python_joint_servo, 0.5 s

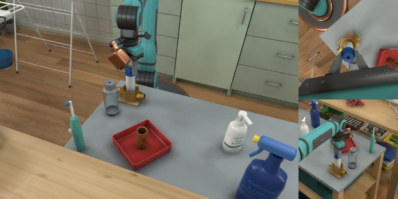R joints -30 -18 116 0 83 33, 409 203 159, -1 -1 -100, 5 100 -1, 41. Camera 1043 818 713, -61 -49 -63, -64 77 2
arm.servo_j([-0.530, -0.321, 2.029, -0.003, 1.446, 0.576])
arm.gripper.move(0.041)

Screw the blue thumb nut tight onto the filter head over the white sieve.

arm.servo_j([-0.528, -0.323, 2.030, -0.001, 1.443, -0.712])
